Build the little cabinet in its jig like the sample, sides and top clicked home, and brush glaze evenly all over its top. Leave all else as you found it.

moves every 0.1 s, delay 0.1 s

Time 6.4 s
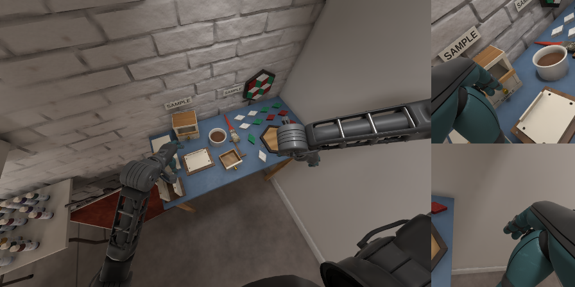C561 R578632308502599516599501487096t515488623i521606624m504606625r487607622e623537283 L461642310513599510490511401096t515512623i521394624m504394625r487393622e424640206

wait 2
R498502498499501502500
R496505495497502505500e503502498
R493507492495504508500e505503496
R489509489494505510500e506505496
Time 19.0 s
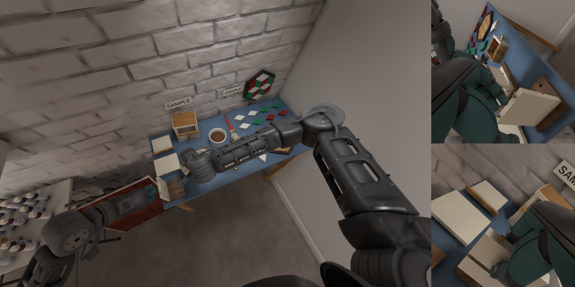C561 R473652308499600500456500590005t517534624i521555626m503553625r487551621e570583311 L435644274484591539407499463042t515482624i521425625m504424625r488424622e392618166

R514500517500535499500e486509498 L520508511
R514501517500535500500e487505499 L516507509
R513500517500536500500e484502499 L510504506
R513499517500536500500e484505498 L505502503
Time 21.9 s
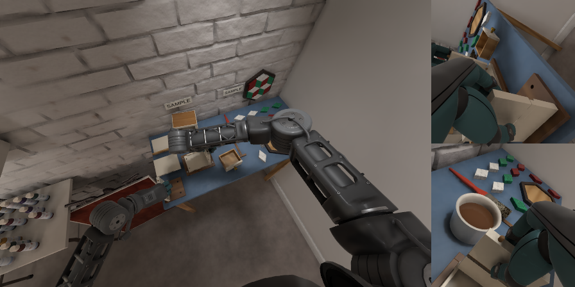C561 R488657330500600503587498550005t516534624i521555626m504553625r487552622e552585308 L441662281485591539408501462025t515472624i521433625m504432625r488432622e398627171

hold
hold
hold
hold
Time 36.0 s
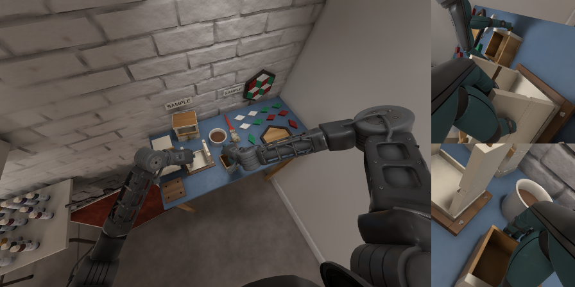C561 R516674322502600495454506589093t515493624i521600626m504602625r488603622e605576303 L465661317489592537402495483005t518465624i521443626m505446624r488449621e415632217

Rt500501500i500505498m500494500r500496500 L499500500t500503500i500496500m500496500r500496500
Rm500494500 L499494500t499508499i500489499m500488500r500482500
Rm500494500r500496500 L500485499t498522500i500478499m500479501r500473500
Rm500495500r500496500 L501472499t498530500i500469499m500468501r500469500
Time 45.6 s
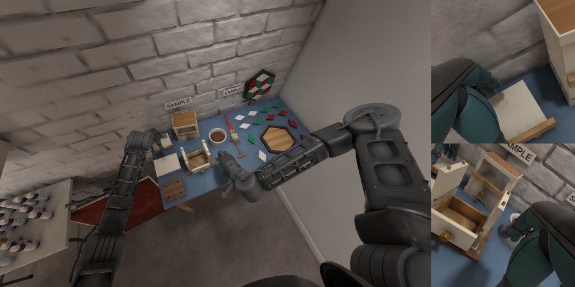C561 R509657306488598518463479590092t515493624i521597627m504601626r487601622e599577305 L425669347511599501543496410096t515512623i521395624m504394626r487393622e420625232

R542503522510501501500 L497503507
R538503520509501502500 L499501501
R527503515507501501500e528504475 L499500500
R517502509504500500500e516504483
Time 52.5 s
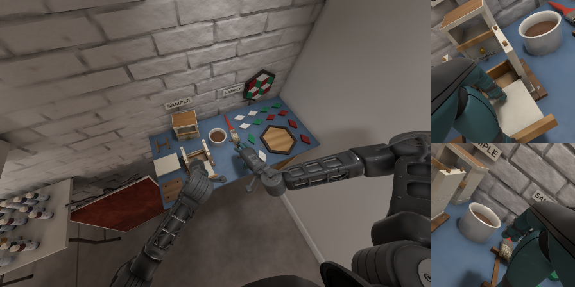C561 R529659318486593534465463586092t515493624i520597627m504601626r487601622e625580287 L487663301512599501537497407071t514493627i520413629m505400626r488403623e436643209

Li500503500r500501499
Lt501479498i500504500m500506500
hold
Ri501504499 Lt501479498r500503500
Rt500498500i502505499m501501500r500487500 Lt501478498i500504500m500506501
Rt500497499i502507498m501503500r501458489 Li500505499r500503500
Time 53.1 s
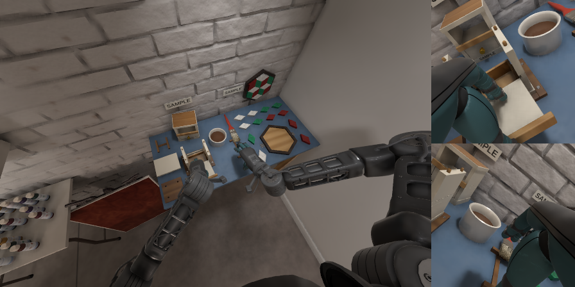C561 R529659318486593534465463586092t515493624i521598627m504601626r487601622e625580287 L487663301512599501537497407069t515492626i520414629m504402625r488405622e436643208

Rt500496499i502506498m502505500r502444465
Rt500497499r502455450
Rr502479459 Lt501477497i500507499m500507500r500501500
Lr500502500
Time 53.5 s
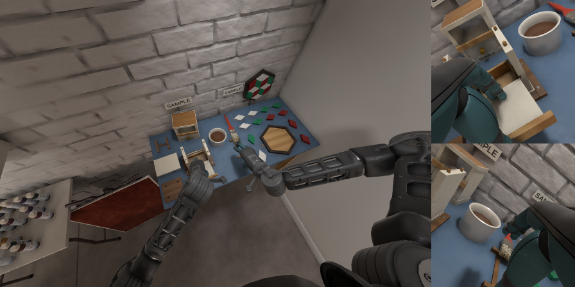C561 R529659318486593534465463586096t515489623i523604625m506605626r489544590e625580287 L487662301512599501537497407068t515491626i520413628m504403626r488408622e436643209

Rr501499493 Lt501477497i500508500m500508500r500503500
Rt500506501i501497500m500497499r500501495 Li500508500m500508500r500503500
R499499500497502501500t500516501i501488500m500488499 Lt500487498i500503499m500505500
R498499501493504502500t500516501 Lt499493499i500499499m500502500r499499500
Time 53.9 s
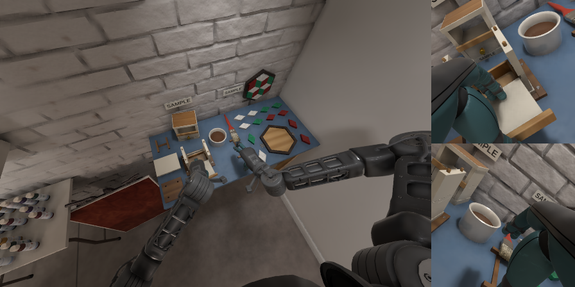C561 R529659318486593534465463586096t515491624i523601626m506604625r490540567e625580287 L487662301512599501537497407066t516490626i520413627m504405625r488411622e436643209

R496499501487507505500t500513500i500493499m500487500 Lt499497499i500497499m500501500
R494499501481511507500t500513500i500491499m500487500 L498505500t499499500i500495500m500500501
R493498501477513508500t500514500i500488500m500487501 Lt499501500i500495500m500499501
R493498500475514508500t500515500i500488500m500488500 Lt499501500i500496500
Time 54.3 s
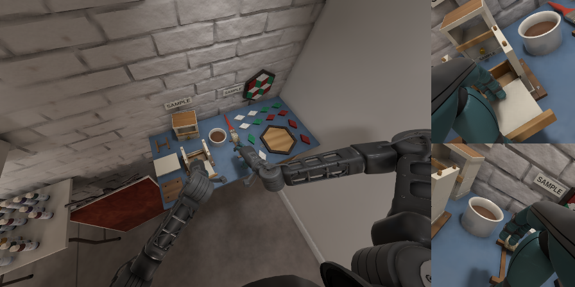C561 R527659317481597514479482596063t515510624i524587625m506587625r490540566e624578288 L487663301512599501537497407070t516493625i520409626m505406624r487410622e436643209

R494499500474515509500i500488500m500488500 Lt499498500i500500499m499501501
R493500499474515509500t500501500i500498500m500499500 Lt499498500m499500501
R493500499474514509500t501514497i499492499m500493498r500500498 Lt500499500
R494501499474514509500t500499500i500498500m500498500r500500501e497493504
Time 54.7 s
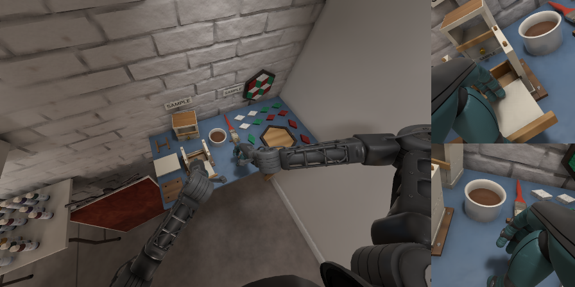C561 R524658316470594486499515599040t515521624i524576625m506576625r490540566e624576289 L487663301512599501537497407071t515494625i521409625m505407624r487409622e436643209

R495501499474514508500t501516497i499490499m500490498r500500499 Li500499500
R495501498474515508500t499495501i500499500m500500501r500500501 Lt500499500
R494502497474515509500t500506499i500496500m500497500
R494504497474514509500t499492502i501502501m500502502 Lt500499500
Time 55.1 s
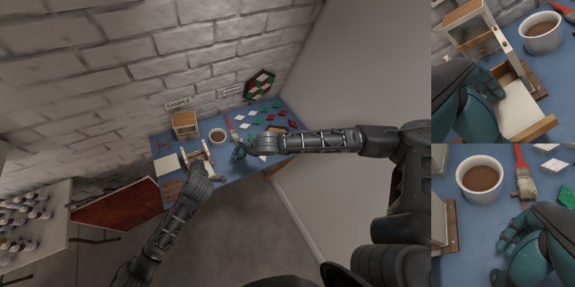C561 R520658314450575457516556581027t516528623i523570625m506571624r490540565e622575291 L486662301512599501537497407072t515495625i521408625m505407624r487409622e436643209

R493504497474514509500m500500501
R492505495475515509500i500502500
R491507494475515508500 Lt500499500
R490508493474514508500t500499500
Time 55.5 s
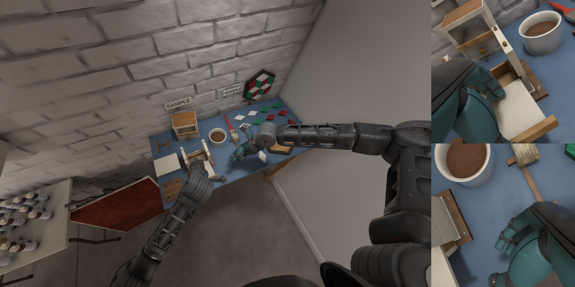C561 R517658313433552447521582553033t515523625i524571626m506571626r490540566e621577292 L486663301512599501537497407072t515495625i521408625m505407624r487409622e436643209

R490508493474514509500
R490508492474515509500
R490509492476514508500 Lt500499500
R489508492478513508500
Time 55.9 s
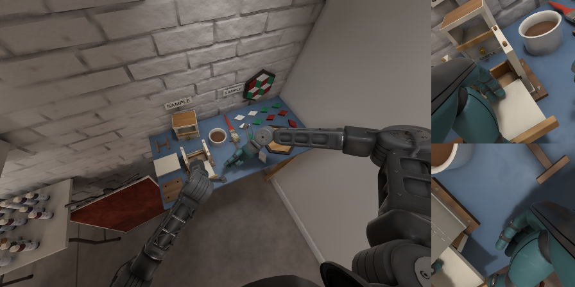C561 R512660310417521449517598513034t515522625i524571625m506571626r490540566e619583292 L486663301512599501537497407072t515495625i521408625m504407625r487409622e436643209

R489508493484509506500
R491509494490505503500e493508503
R492506496
R495504498499501500500
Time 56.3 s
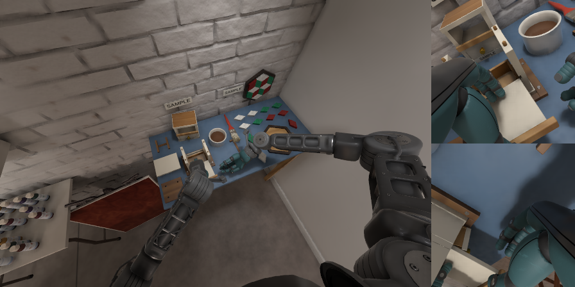C561 R507663307409502458508599486034t515522625i524571625m506571626r490540566e616589293 L486663301512599501537497407073t515496625i521408625m504407624r487409622e436643209

hold
hold
hold
R495501497501500501500t500505500i500496500m500495500
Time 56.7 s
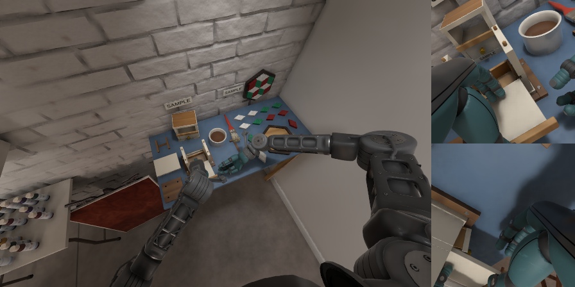C561 R506664307409501459508599485034t515522625i524571625m506571626r490540566e615589293 L486662301512599501537497407073t515496625i521408625m504408624r487409622e436643209

R490502494503499502500
R485502491504499503500i500495500
R483502491504499503500t501508498m500497498r500500499
R482502491t500501500i500499500m500499500r500500501
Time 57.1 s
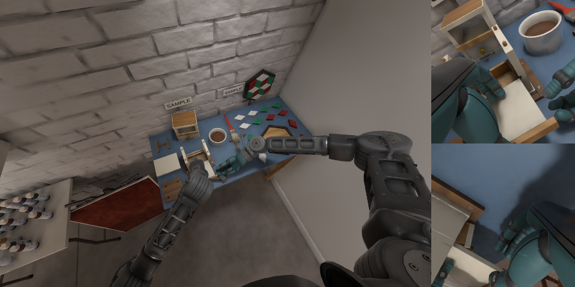C561 R502665305409500458505599489025t515527625i524567625m506567626r490540566e614591294 L486662301512599501537497407073t515496625i521408625m504408624r487409622e436643209

R483501493t500499500r500500501
R487500495m500501501r500500501
R491500496
R495500497
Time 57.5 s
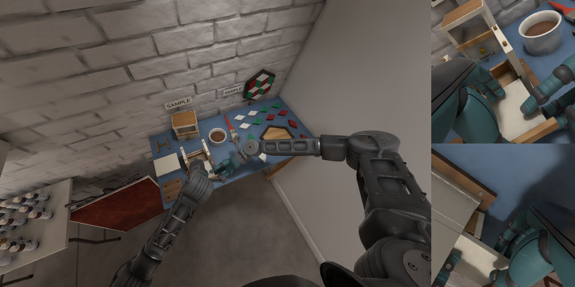C561 R495665302409500458504599491023t515528624i524566625m506566625r490540567e610593296 L486662301512599501537497407073t515496625i521408625m504408624r487409622e436643209

hold
hold
hold
Rt500505500i500495500m500495500
hold
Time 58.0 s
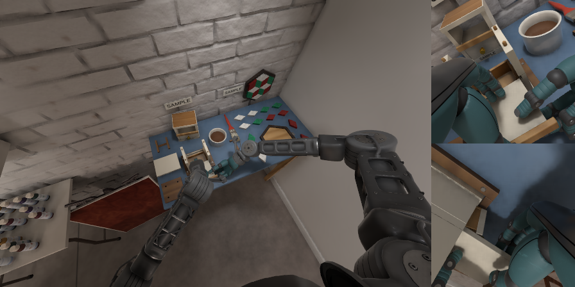C561 R493665301409500458504599491024t515527624i524566625m506566626r490540567e609593296 L486662301512599501537497407073t515496625i521408625m504408624r487409622e436643209

Rt500505500i500495500m500494500
Rt500505500i500495500m500494500
Rt500504500i500495500m500494500
Rt500504500i500495500m500494500
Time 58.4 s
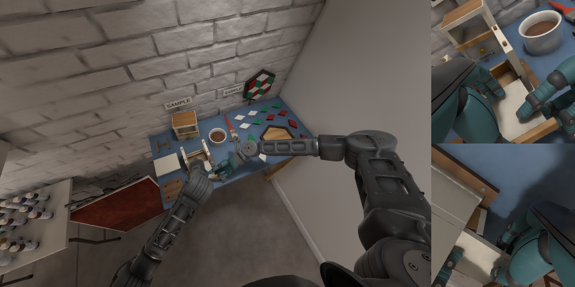C561 R493665301409500458504599491011t515534624i524560625m506559626r490540567e609593296 L486662301512599501537497407073t515496625i521408625m504408624r487409622e436643209

Rt500505500i500495500m500499499
Rt500505500i500494500
Rt501508497i499496498m500494497r500500499
Rt502522490i497489495m499486494r500500497
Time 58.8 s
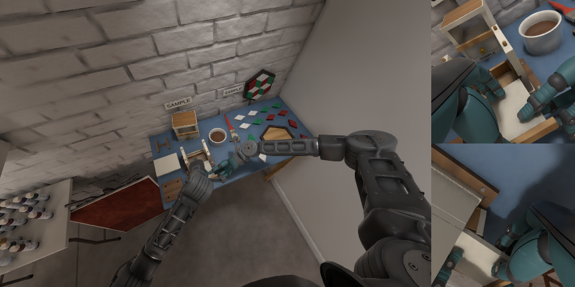C561 R494665301409500458504599491005t515537625i524556627m506557625r490540567e609593296 L486662301512599501537497407073t515496625i521408625m504408624r487409622e436643209

Rt505535480i496482490m499480490
Rt505538478i496480490m498480489r500500497
Rr500500497
hold
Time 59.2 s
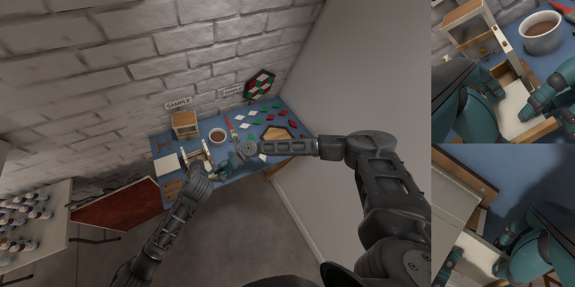C561 R493665301409500458504599491002t515538624i524555625m506555625r490540563e609593296 L486662301512599501537496407073t515496625i521408625m504407624r487409622e436643209

Rr500500497
Rr500500497
hold
Rr500501497
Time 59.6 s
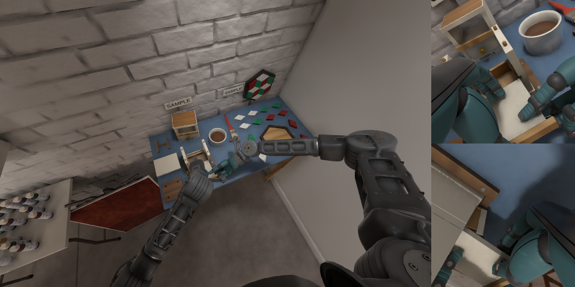C561 R493665301409500458504600491002t515538624i521555625m507555625r490540559e609593296 L486662301512599501537496407073t515496625i521408625m504407624r487409622e436643209

hold
hold
Rr500501499 L500500499499500500500t500501500i500498500m500497501r500498500
L500496499501500501500t500507500i500493500m500493501r500492500
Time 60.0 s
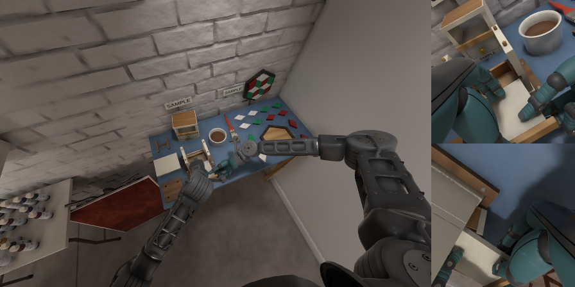C561 R493665301409500458504600491002t515538624i521555625m507555625r490542557e609593296 L486662301512599501537496407073t515496625i521408625m504407625r487409622e436643209

L501494499504500503500t500514499i500490500m500489500r500487500
Rr500501499 L502495497507499505500t500515498i500489499m500489500
R502501500 L503496496510499508500r500491499
R503502500501500500500 L503497495512499510500
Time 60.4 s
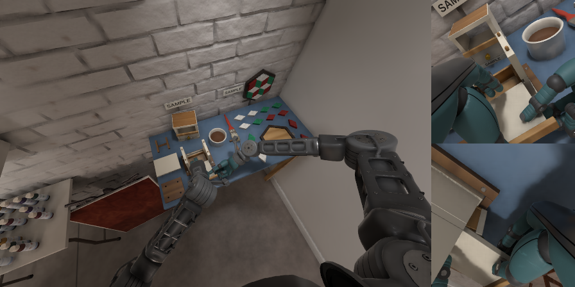C561 R494665301409500458504600491002t515538624i521555625m507555625r490543556e609593296 L487660300504599511537509408096t515511623i521395624m504394625r487396622e435643207

R504503500502501500500 L503498495513499510500
R505503500503501501500 L503498495512500509500
R505503498504502502500 L503499496510500508500
R503502498505503502500 L503499498508499506500
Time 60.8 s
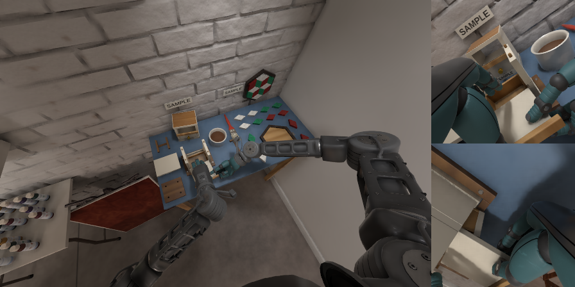C561 R495666301409501459502600496002t515538624i521555625m507555625r490543556e611593295 L488659299490595529535531412096t515512623i521394624m504394625r487393621e434644204

R503501497505503502500 L502500499504499503500
R502500498504502502500 L501500499501500501500
R501500498503501502500
R499500499501501501500 L499500500
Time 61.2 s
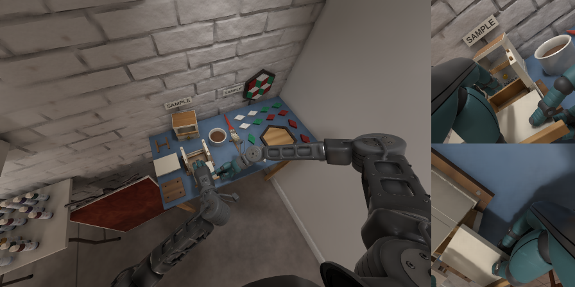C561 R496666300408501462500600502002t516538624i521555625m507555625r490543556e613593293 L488659298487594532535535413096t515512623i521394624m504394625r487393621e434644204

hold
R500500500
hold
hold
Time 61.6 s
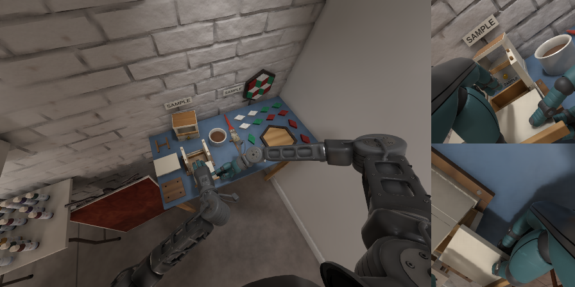C561 R496667300407500462500600502002t516538624i521555625m507555625r490543556e614593293 L488659298487594532535535413096t515512623i521394624m504394625r487393621e434644204

hold
hold
Rt503537479
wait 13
Ri498482492m497480489
hold
hold
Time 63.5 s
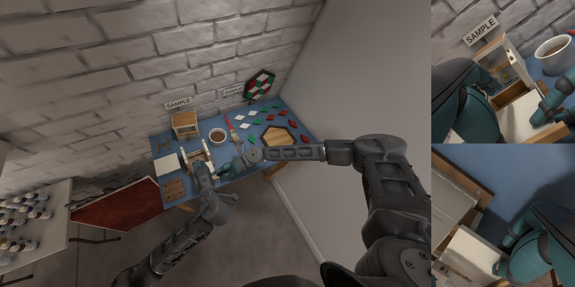C561 R496667300407500462500600502002t516538624i524555625m507555625r490543556e614593293 L488659298487594532535535413096t515512623i521394624m504394625r487393621e434644204

Ri496486494
hold
hold
Rt503537479i496485493
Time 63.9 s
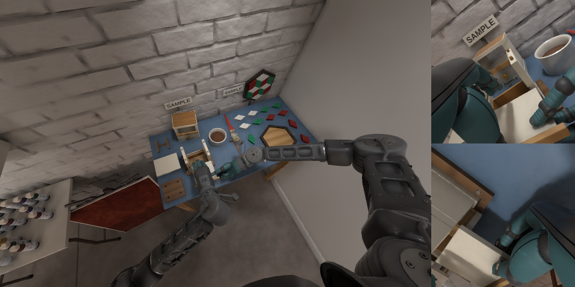C561 R496667300407500462500600502002t515538624i524555625m507555626r490543556e614593293 L488659298487594532535535413096t515512623i521394624m504394625r487393621e434644204

hold
hold
Ri497483492
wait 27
Rm498479487
hold
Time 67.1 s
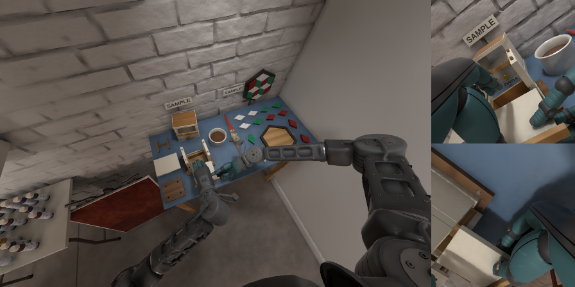C561 R496667300407500462500600502002t515539624i523555625m507555626r490543556e614593293 L488659298487594532535535413096t515512623i521394624m504394625r487393621e434644204

hold
hold
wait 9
R500499500
R499497499500500499500
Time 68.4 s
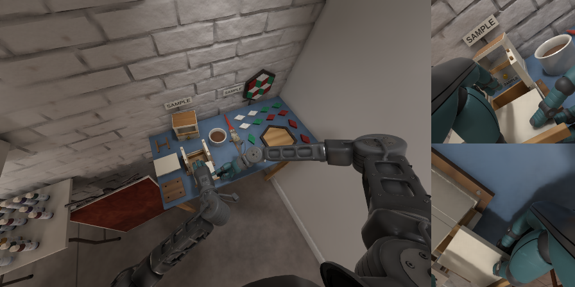C561 R496667300407500462500600502002t514538624i522555625m506555625r490543556e614593293 L488659298487594532535535413096t515512623i521394624m504394625r487393621e434644204

R498497499499499498500
R497497499498498497500m499480489
R496497499498498496500
R497498500498499496500e493492507
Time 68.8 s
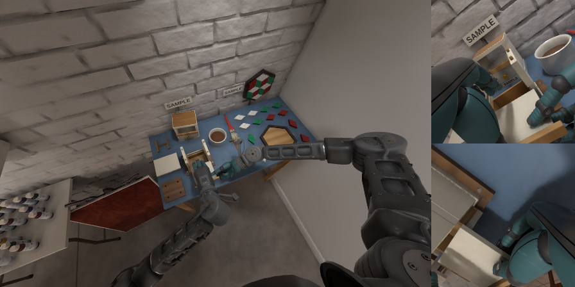C561 R495665299408503461503600500002t515539624i522555625m506555625r490543556e612591295 L488659298487594532535535413096t515512623i521394624m504394625r487393621e434644204

hold
hold
R500500499
hold
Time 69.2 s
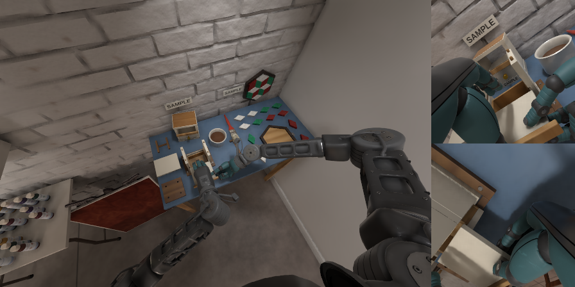C561 R495666299408505460506600499002t515539624i522555625m505555626r490543556e611590296 L488659298487594532535535413096t515512623i521394624m504394625r487393621e434644204

hold
hold
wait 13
Rt504536480i497482491
hold
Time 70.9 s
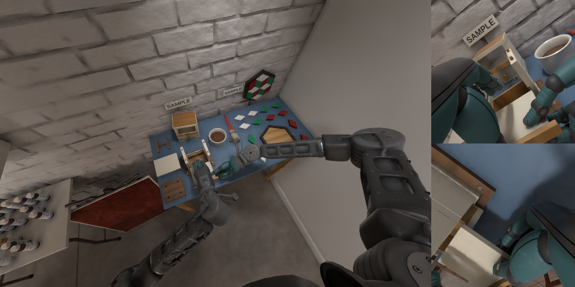C561 R494666299408505460506600499002t515539624i522555625m505555626r490543556e611590296 L488659298487594532535535413096t515512623i521394624m504394625r487393621e434644204

hold
Rt504536480i499479490
hold
hold
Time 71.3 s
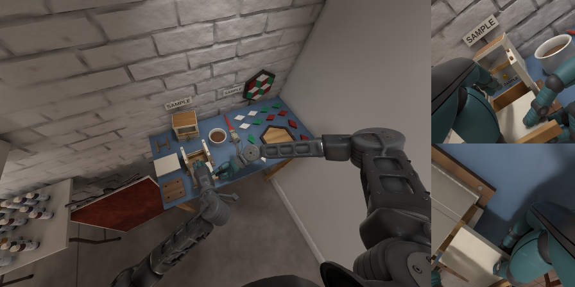C561 R494666299408505460506600499001t515538624i522555625m505555626r490543556e611590296 L488659298487594532535535413096t515512623i521394624m504394625r487393621e434644204

Ri497485493
hold
Ri496487494m499480488
hold
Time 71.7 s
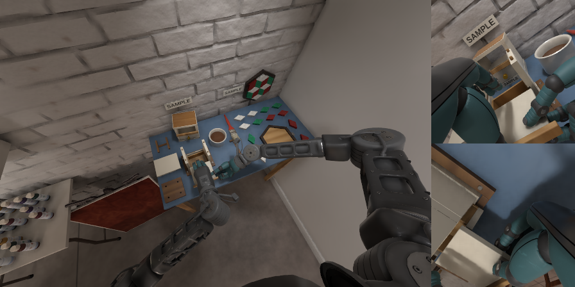C561 R494666299408505460506600499002t515538624i525555625m506555626r490543556e611590296 L488659298487594532535535413096t515512623i521394624m504394625r487393621e434644204

hold
Ri496485493m499479487
hold
hold
Rm500480488
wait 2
Rm500481489
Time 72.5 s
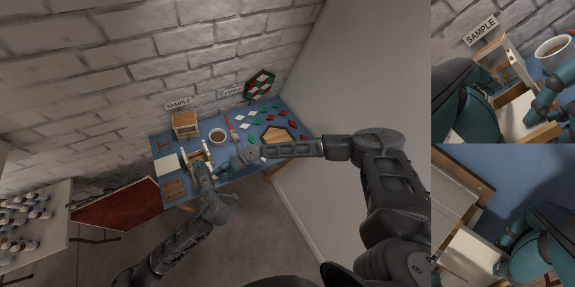C561 R494666299408505460506600499002t514538624i525555625m504555626r490543556e611590296 L488659298487594532535535413096t515512623i521394624m504394625r487393621e434644204

hold
hold
Rt504536480m499479487
hold
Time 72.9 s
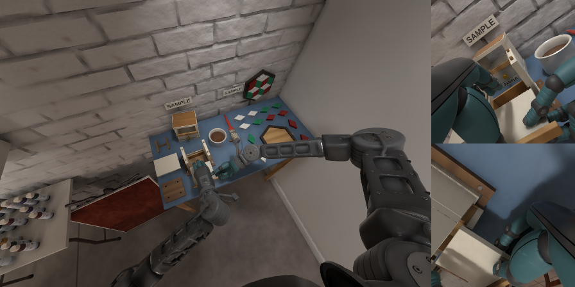C561 R494666299408505460506600499002t515538624i525555625m506555626r490543556e611590296 L488659298487594532535535413096t515512623i521394624m504394625r487393621e434644204

R500500501499499499500
R499500503499498498500i495485493m499480488
R498500504499498499500
R498500505
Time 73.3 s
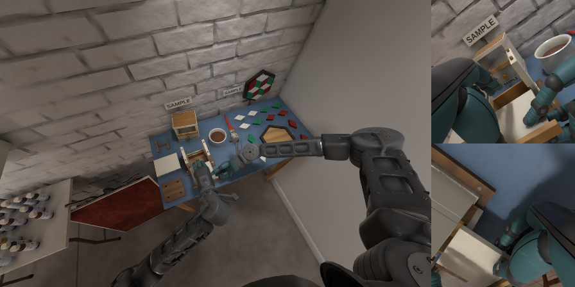C561 R494666300409506459508600498002t515538624i525555625m505555626r490543556e610590297 L488659298487594532535535413096t515512623i521394624m504394625r487393621e434644204

R499500504i496483492m498479487
R498500505
R498500506
R501499500
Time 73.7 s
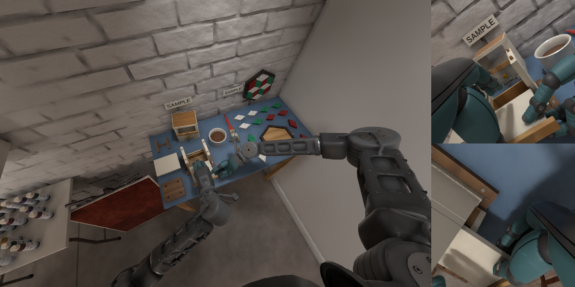C561 R494666301410506458508600497002t514538624i523555625m506555626r490543556e609590297 L488659298487594532535535413096t515512623i521394624m504394625r487393621e434644204

hold
hold
hold
hold
hold
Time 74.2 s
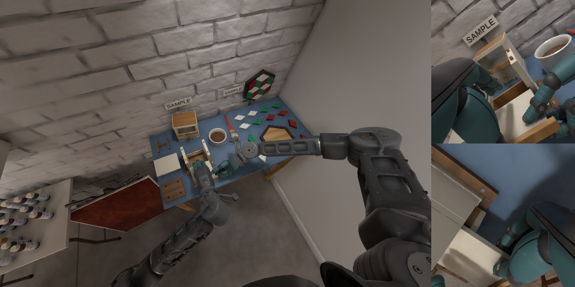C561 R494666301409506458508600498002t514538624i523555625m506555626r490543556e609590297 L488659298487594532535535413096t515512623i521394624m504394625r487393621e434644204

Rt506536480
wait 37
R500500499
hold
R501499498502501500500
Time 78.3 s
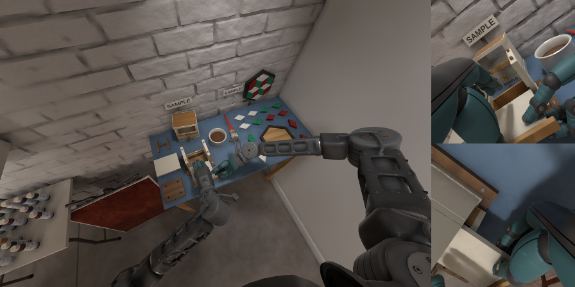C561 R494666300409506458508600498002t515538624i523555625m506555625r490543556e609590297 L488659298487594532535535413096t515512623i521394624m504394625r487393621e434644204

R500499499503502501500
R499499501502501501500
R499500503
R498500505
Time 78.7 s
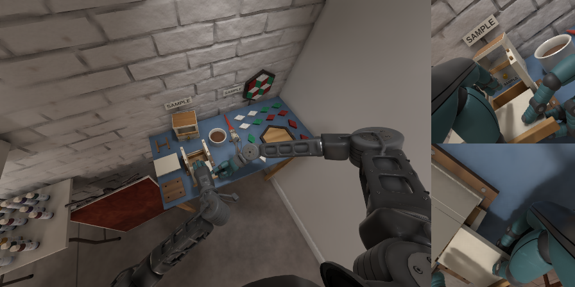C561 R494666301409507460507600500002t515538624i523555625m506555625r490543556e610590297 L488659298487594532535535413096t515512623i521394624m504394625r487393621e433644204

R498500506
R500499500t507536480
hold
hold
